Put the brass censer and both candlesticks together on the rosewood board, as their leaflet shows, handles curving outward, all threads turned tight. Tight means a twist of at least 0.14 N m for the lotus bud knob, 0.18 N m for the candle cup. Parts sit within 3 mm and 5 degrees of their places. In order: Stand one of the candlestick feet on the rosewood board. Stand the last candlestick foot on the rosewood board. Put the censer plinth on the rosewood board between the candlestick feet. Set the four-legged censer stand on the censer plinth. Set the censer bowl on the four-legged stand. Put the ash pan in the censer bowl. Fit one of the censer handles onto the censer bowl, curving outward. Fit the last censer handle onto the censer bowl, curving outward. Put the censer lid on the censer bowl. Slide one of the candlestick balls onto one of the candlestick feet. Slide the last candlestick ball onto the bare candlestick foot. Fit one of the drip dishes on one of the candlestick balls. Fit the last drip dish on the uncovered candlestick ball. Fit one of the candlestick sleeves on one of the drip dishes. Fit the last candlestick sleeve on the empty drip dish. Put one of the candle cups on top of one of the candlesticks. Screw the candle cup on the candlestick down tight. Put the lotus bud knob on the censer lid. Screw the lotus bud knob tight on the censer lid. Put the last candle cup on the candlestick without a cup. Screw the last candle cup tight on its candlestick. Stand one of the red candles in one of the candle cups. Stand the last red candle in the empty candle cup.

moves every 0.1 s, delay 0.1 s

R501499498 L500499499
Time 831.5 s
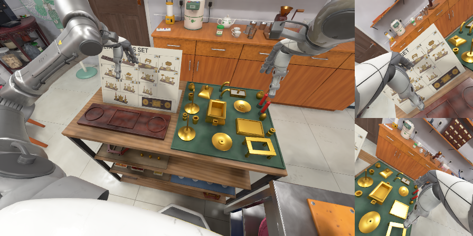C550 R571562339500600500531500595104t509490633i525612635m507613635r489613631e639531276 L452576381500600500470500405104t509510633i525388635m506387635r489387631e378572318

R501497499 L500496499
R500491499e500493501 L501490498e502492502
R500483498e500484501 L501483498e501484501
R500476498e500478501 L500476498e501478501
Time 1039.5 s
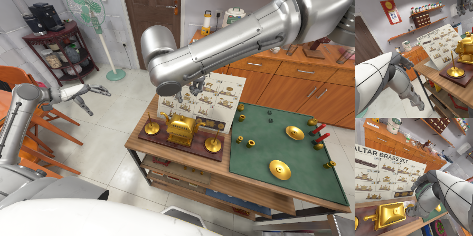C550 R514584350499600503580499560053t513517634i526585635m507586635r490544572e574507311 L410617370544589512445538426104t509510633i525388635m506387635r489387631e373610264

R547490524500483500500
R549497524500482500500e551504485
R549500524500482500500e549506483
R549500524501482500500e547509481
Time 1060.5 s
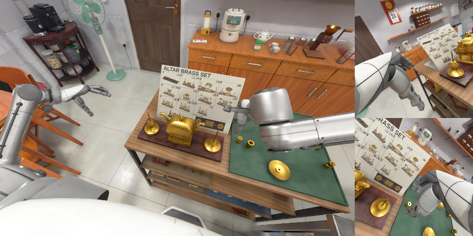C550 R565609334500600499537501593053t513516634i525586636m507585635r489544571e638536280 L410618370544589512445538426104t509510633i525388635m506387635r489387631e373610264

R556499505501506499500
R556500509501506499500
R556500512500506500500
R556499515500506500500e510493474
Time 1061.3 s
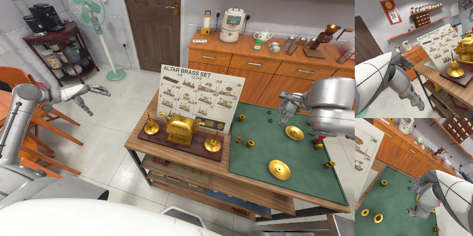C550 R613608343500600499553500585053t513516634i525586636m507585635r489544571e651531252 L410617370544589512445538426104t509510633i525388635m506387635r489387631e372610264

R555499517501505499500
R554500516501505499500
R554500516501506499500
R554499517501506499500e498501507
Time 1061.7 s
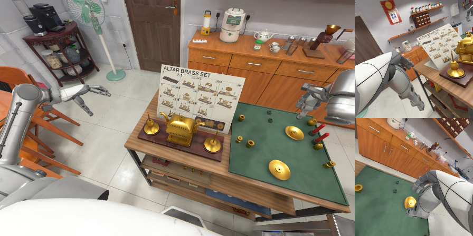C550 R636608351500600500559500581053t513516634i525586636m507585635r489544571e652531249 L409617370544589512445538426104t509510633i525388635m506387635r489387631e372610264

R553499517501506499500
R553499517501506499500
R554500517501506499500
R553500517501505499500
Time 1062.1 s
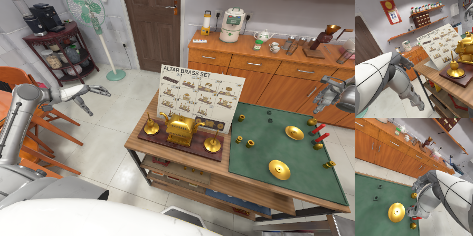C550 R659609358500600500566500575053t513516634i525586636m507585635r489544571e651532252 L409617370544589512445537426104t509510633i525388635m506387635r489387631e372610264

R553502516501505499500e492509523
R548509516501505499500
R542517514501505499500
R531527510501504499500
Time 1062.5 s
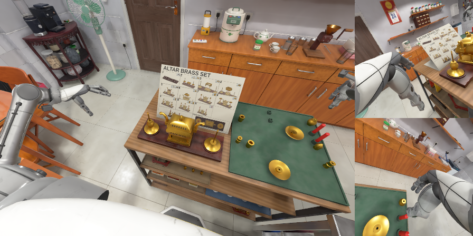C550 R682610365500600500571500570053t513516634i525586636m507585635r489544571e648536261 L409617370544589512445537426104t509510633i525388635m506387635r489387631e372610264

R519533506
R509537503501501498500
R502539501
R499540500e491525512
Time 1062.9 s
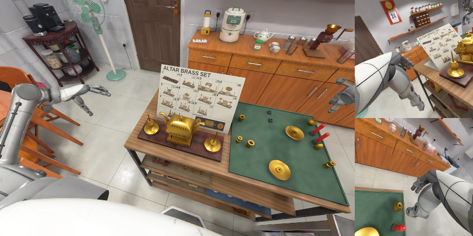C550 R692623368500600501574500568053t513516634i525586636m507585635r489544571e645546269 L409617370544589512445537426104t509510633i525388635m506387635r489387631e372610263

R498538500
R498530500
R498522499
R499513498
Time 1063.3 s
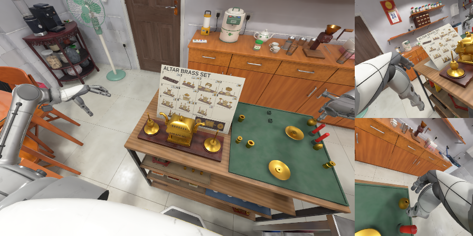C550 R692639369501600501574499568053t513516634i525586636m507585635r489544571e642556272 L409618370544589512445537426104t509510633i525388635m506387635r489387631e372610263

R499506498
hold
hold
hold
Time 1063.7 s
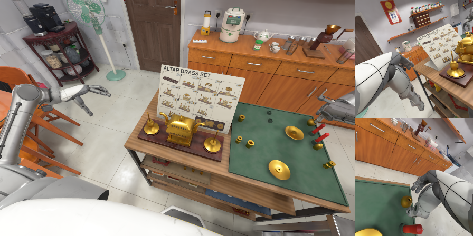C550 R692643368501600501574499567053t513516634i525586636m507585635r489544571e642559273 L409617370544589512445537426104t509510633i525388635m506387635r489387631e372610264

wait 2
R500508499
R500516500501501500500
R500519500
R501516499
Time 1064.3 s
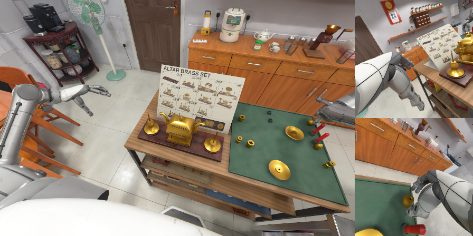C550 R692646369501600501574498567053t513516634i525586636m507585635r489544571e640562274 L409617370544589512445538426104t509510633i525388635m506387635r489387631e372610264

R499514498
R499510498
R499506499
R499503499
